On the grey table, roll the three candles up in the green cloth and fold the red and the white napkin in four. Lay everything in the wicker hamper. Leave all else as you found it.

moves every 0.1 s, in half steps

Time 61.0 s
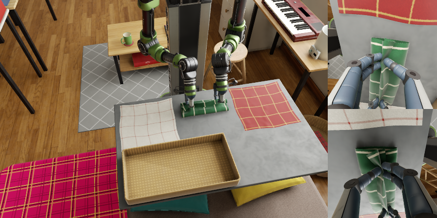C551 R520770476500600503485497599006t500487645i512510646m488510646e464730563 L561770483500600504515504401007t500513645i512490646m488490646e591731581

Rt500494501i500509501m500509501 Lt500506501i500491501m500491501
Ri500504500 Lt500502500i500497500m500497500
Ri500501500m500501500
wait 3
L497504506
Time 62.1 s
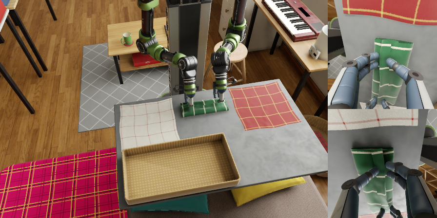C551 R520770479500600503485497599016t500483645i512516646m488516647e461730565 L560770485500600503515503401016t500517645i512484647m488484647e593730584

R492508564 L490508563
R493520560 L489518557
R494526554 L490526553
R494530554 L490530553
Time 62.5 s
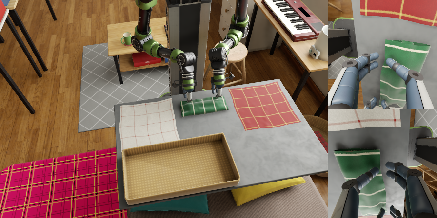C551 R518772489500600503485497599015t500484645i512516646m488516647e453727569 L559771496500600503515503401016t500517645i512484647m488484647e598728590

R495524546 L493524545
R497516532
L496508515
hold
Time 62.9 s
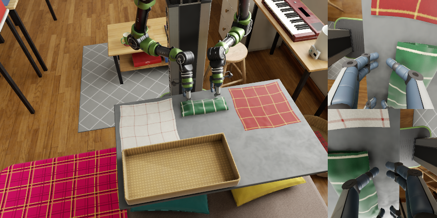C551 R518774495500600503485497599015t500484645i512516646m488516647e449726571 L558774501500600503515503401016t500517645i512484647m488484647e602726593

hold
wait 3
R501502506 L497502506
hold
L497502506
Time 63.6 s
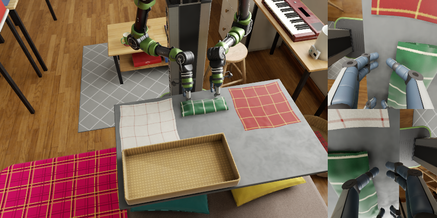C551 R518774495500600503485497599015t500484645i512516646m488516647e449726571 L558774501499600503515503401016t500517645i512484647m488484647e603726593

R503502507
hold
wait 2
R501482506 L497480506
R501460506 L497458506
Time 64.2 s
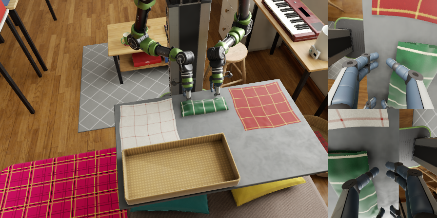C551 R518774495500600503485497599015t500484645i512516646m488516647e449726571 L558774501500600503515503401016t500517645i512484647m488484647e603726593

R501440506 L495440505
R501440506 L493440503499494504500t500504500i500496500m500496500
R501458504 L477456494498470524500t500511500i500489500m500489500
R501478504 L458474483499440548500
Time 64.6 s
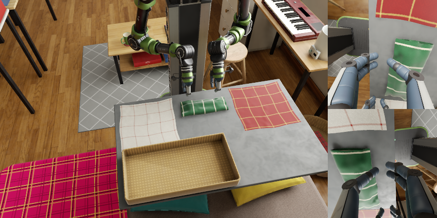C551 R518764495500600503485497599015t500484645i512516646m488516647e449726570 L557764501496600503519504402022t500520645i512481647m488481647e602727592

L444484471498418566500
Rt500495500i500504500m500504500 L443484461497408572500
R505502507502502500500t500488500i500511500m500511500 L451476452496404574500
R511504508502504500500i500511500 L462470443499404573500
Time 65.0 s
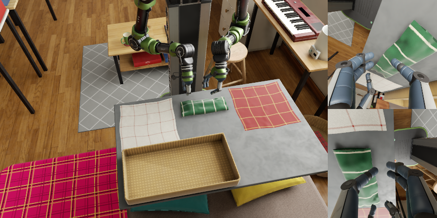C551 R518763495500600503486497599022t500480645i512519646m488519647e450726569 L548760495459591490559518421038t500528645i512473647m488473647e599727593

R515504510502508500500 L476464435499404573500
R517504511500508502500 L488460431499404573500
R515502510500508502500 L503458428499402573500
R517502511500508502500 L517456428499402573500
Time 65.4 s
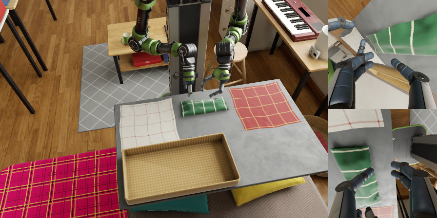C551 R520763496499600504490496599038t500472645i512527647m488527647e451727567 L544753482439568460579548461038t500528645i512473647m488473647e596727594

R515502510502508500500 L533458428499402571500
R517502511502508500500 L547460432501402571500
R515502510502508500500 L563464437501400571500
R517502511500508502500 L574468443501400571500
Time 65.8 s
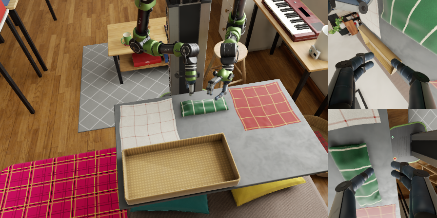C551 R522763497499600504494496600038t500472645i512527647m488527647e452728564 L552745469448544427562578503038t500528645i512473647m488473647e593727595

R517502511500508502500 L584474452501400569500
R517502511500508500500 L591480462503402569500
R515502510500508500500 L599488473503402569500
R515504510500508500500 L602496484503402571500
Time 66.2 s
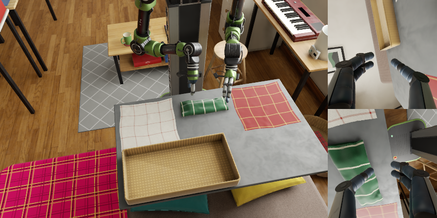C551 R525763498499600504499496600038t500472645i512527647m488527647e453729562 L567741461482531407516595528038t500528645i512473647m488473647e590727595

R515504510498508500500 L604506496505400572500
R517504511498508500500 L602516508505400572500
R515502510498508500500 L598524519507400570500
R515502510500508502500 L593530529507402570500
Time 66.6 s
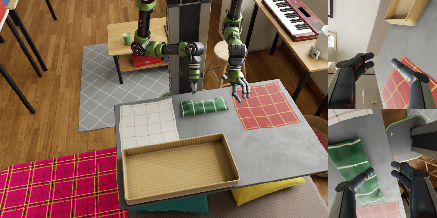C551 R527763498500600503504497600038t500472645i512527647m488527647e455729560 L586742461523535409461589524038t500528645i512473647m488473647e587727596

R515502510500508502500 L583536539507402570500
R517502511500508500500 L573540548507402570500
R517502511498508500500 L560546554509402570500
R515502510498508500500 L550548558509402572500
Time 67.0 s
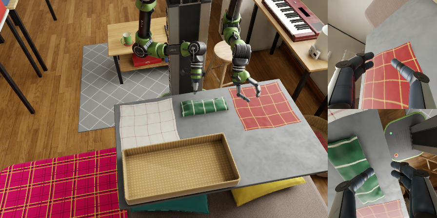C551 R530763499499600503508497600038t500472645i512527647m488527647e456730558 L600749468551554433423564494038t500528645i512473647m488473647e584727595

R515502510498508500500 L533550562509404572500
R515502510498508500500 L520548564509404572500
R515502510498508500500 L504546563511404573500
R515502510498508500500 L492542562511404575500
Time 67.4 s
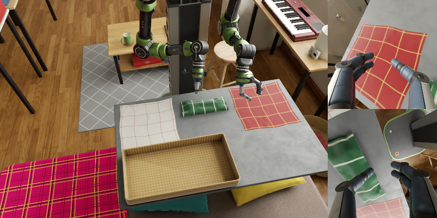C551 R532763500500600502513498599038t500472645i512527647m488527647e458730556 L604757478551579466419531451038t500528645i512473647m488473647e581727595

R515502510498508500500 L477536557513406575500
R515502510498508500500 L468530552512406577500
R515502510498508500500 L457522542512406577500
R513502510498508500500 L454514533511412573500
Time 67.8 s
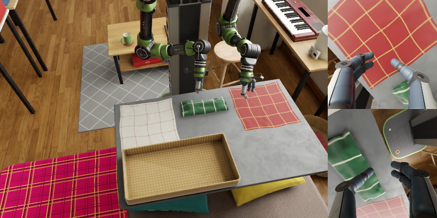C551 R534763501500600501518499598038t500472645i512527647m488527647e460731555 L599762487522597493449505414038t500528645i512473647m488473647e578728594

R511502508 L464508521508438552500
L480504513506466529500
hold
hold
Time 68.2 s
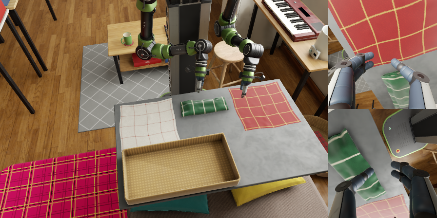C551 R536763502500600500520500598038t500472645i512527647m488527647e461731554 L594763490500600500473500404038t500528645i512473647m488473647e577728593

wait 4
L502504502
hold
hold
hold
B500500501
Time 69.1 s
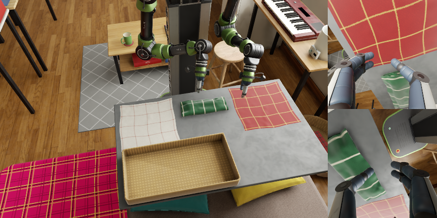C551 R536763502500600500520500598038t500472645i512527647m488527647e461731554 L595763490500600500474500403038t500528645i512473647m488473647e577728593

B501505509
B504512525
B506522543
B508529557
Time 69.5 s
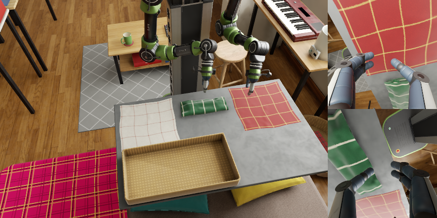C551 R547763502501600500511500599038t500472645i512527647m488527647e467731549 L607763495500600500482500402038t500528645i512473647m488473647e580728595

B509534566
B508535570
L506504500500500500500 B507533568
B507529560
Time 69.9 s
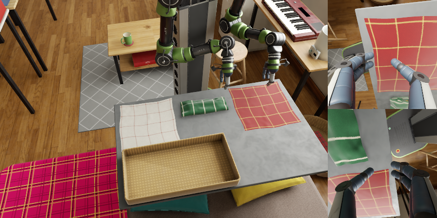C551 R575763508500600500492500600038t500472645i512527647m488527647e490731538 L635763512500600500501500400038t500528645i512473647m488473647e590728603

B507523547
B506515530
hold
L494498506
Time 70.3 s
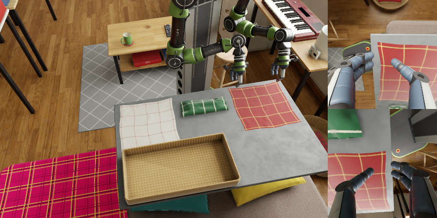C551 R587763510500600500485500599038t500472645i512527647m488527647e502731533 L646764519500600500508500400038t500528645i512473647m488473647e595728607

hold
hold
hold
hold
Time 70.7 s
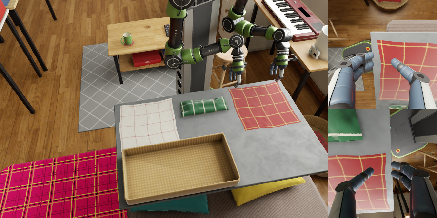C551 R586763510500600500485500599038t500472645i512527647m488527647e501731533 L645763519500600500508500400038t500528645i512473647m488473647e595729607

hold
hold
hold
hold
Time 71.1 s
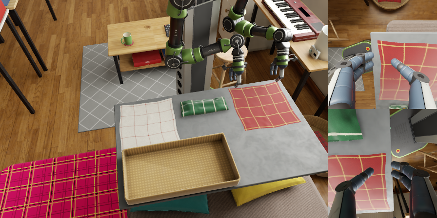C551 R586763510500600500485500599038t500472645i512527647m488527647e501731533 L645763519500600500508500400038t500528645i512473647m488473647e595728607

hold
hold
R510528499 L500528500
R518554496 L497554496
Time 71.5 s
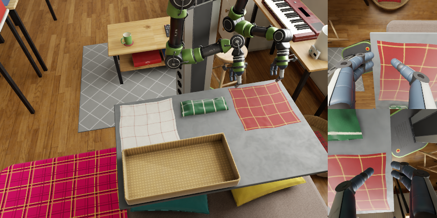C551 R587765509500600500485500599038t500472645i512527647m488527647e502731533 L645765518500600500508500400038t500528645i512473647m488473647e595728607

R519568494 L496570495
R518562496 L497564496
R510546499 L500548500
R506534501t500504500i500496500m500496500 L502534501t500496500i500504500m500505500
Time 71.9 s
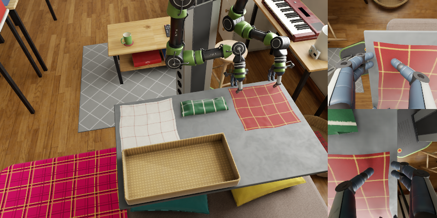C551 R589775508500600500485500599038t500472645i512527647m488527647e502731534 L645775517500600500508500400038t500528645i512473647m488473647e595728608

R502520501t500505500i500495500m500495500 L503520499t500495500i500505500
R501510498m500495500 L502510496t500495500i500505500m500505500
R503506495t500505500i500495500m500495500 L502508496t500495500i500505500m500505500
R501506494t500505500i500495500m500495500 L503508495t500495500i500505500m500505500
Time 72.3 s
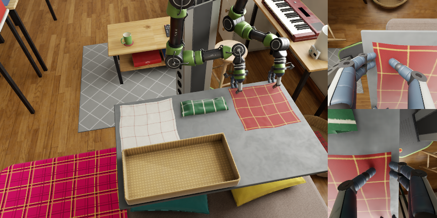C551 R589776508500600500485500599028t500477645i512522646m488522647e502731534 L645776516500600500508500400027t500522645i512479647m488478647e595728608

R502506492t500505500m500495500 L503508495i500505500m500505500
R501506494t500504500i500495500m500495500 L503508495t500496500i500505500m500505500
R501506494t500504500i500495500m500495500 L502508496t500496500i500505500m500505500
R503506495t500504500m500495500 L502508496t500496500i500505500m500505500
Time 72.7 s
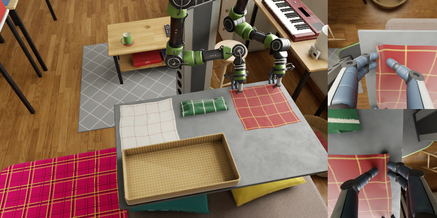C551 R590776506500600500485500599017t500483645i512518646m488517647e503731534 L645776515500600500508500400017t500517645i512484647m488482647e596729607

R502506492t500504500i500495500m500495500 L503508495t500496501i500505500m500505500
R502506492t500504500i500495500m500495500 L503508495t500496501i500505500m500505500
R502506492t500504500m500495500 L503508495t500496501i500505500m500505500
R503506495t500503500i500496500m500495500 L503508495t500496500i500505500m500505500
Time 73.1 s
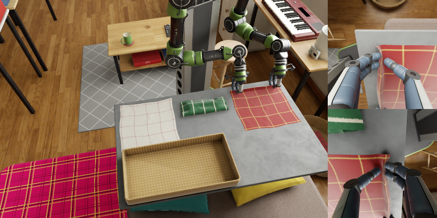C551 R590776505500600500485500599007t500488645i512513646m488512646e503731534 L645776513500600500508500400006t500511645i512489647m488488647e597729606

R503506495t500503501i500496500m500495500 L503508495t500496500i500505500m500505500
R501506494t500503501i500496500m500495500 L502508496t500496501i500505500m500505500
R503506495t500503500i500496500m500495500 L503508499t500497501i500505500m500505500
R502504496t500504500i500496500m500495500 L503506499t500496501i500506500m500505500
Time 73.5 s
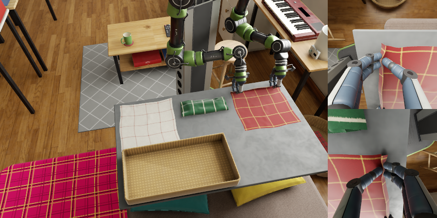C551 R590776504500600500485500599001t500492645i512510646m488509647e503731534 L645776512500600500508500400000t500508646i512491647m488491647e598729605

R502494492t500504500i500495500m500495500 L503496495t500495500i500507499m500506499
R503480486i500495500m500494500 L505482487t500499499i500508499m500507499
R505460478t500500499i500494499m500493499 L507462479i500508499m500508499
R507444472t500500499i500493499m500493498 L508444473t500494497i500506497m500505497
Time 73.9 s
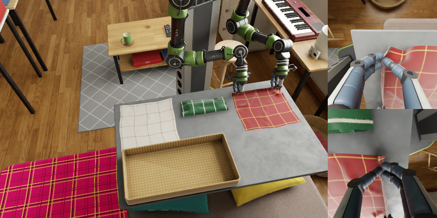C551 R591772500500600500485500599000t500491646i512507647m488506648e505732534 L646772509500600500508500400000t500510647i512495649m488494648e600730603

R506434469t500500499i500493499m500493498 L507436470t500486494i500509495m500508495
R505436471i500493499 L507438470t500480491i500513493m500512493
R504454480t500508497i500495497m500493497 L505456478t500479490i500515492m500514493
Rt500515494i500491495m500489495
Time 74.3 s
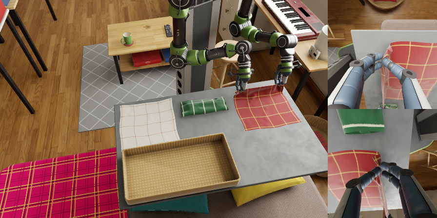C551 R591763496501600500485500599000t500489646i512504648m488504648e509732534 L646763504500600500508500400000t500507646i512493648m488494647e604731597

Rt500519491i500487493m500485492 L503494499
R501500503i500487493
hold
hold
hold
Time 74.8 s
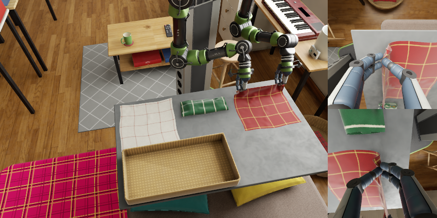C551 R591762495500600500485500599000t500491645i512504646m488504647e509732534 L646762504500600500508500400000t500507646i512493648m488494647e604731596

hold
R502502501
hold
R504502502
hold
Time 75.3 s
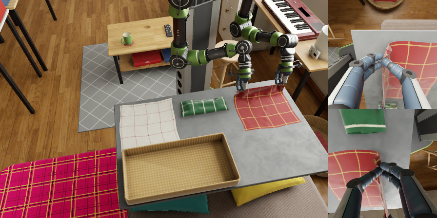C551 R591762495500600500485500599000t500491645i512504646m488504647e509732534 L646762504500600500508500400000t500506646i512493648m488494647e604731596

hold
hold
hold
R503488479 L503490479
R505476453 L505478453
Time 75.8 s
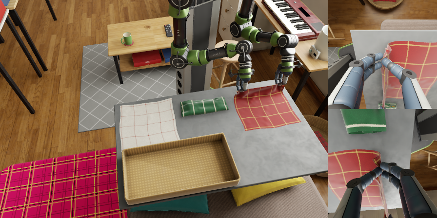C551 R592761493500600500485500599000t500491645i512504646m488504647e510732534 L646761502500600500508500400000t500506646i512493648m488494647e605731596

R508464422 L507466421
R510466403 L507466404
R511478392 L509476393
R512496390 L509494388
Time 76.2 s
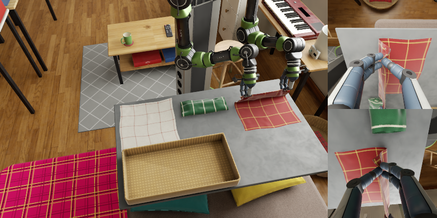C551 R593756477500600501485499599000t500491645i512504646m488504647e518732531 L648756486500600500508500400000t500506646i512493648m488494647e612732582

R514522396 L511522392
R515546403 L514546400
R514570412 L514570412
R513582423 L515582424
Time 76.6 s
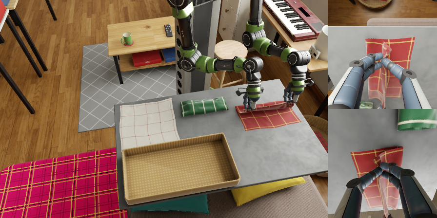C551 R596763460500600501485499599000t500492645i512504646m488504647e524731526 L650763469500600501508501400000t500506646i512493648m488494647e617730568

R510578441 L511578442
R507564458i500489494 L507564458t500482491i500515493
R504540480t500511494i500494496m500492495 L505542478t500489494i500509495m500508496
Rt500500498i500504499m500503498 Lt500501498i500499498m500498499
